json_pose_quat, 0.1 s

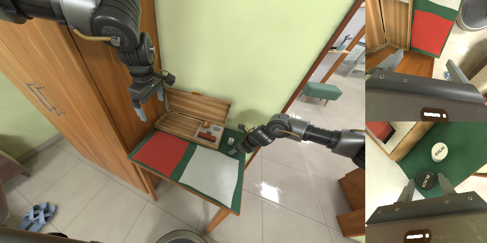R 586 -235 30, 27 25 -93, 67 -75 -1, 59. L 506 174 346, 19 1 -98, -93 31 -17, 110. Base. Camera 134 11 617, 74 9 -66, 12 -99 0
{"right": {"position": [0.586, -0.235, 0.030], "rotation": [0.071, -0.917, -0.350, -0.176], "gripper": 0.059}, "left": {"position": [0.506, 0.174, 0.346], "rotation": [0.080, -0.584, 0.806, -0.050], "gripper": 0.110}, "base": [0.000, 0.000, 0.000]}

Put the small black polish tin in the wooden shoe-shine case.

{"right": {"gripper": 0.019}}
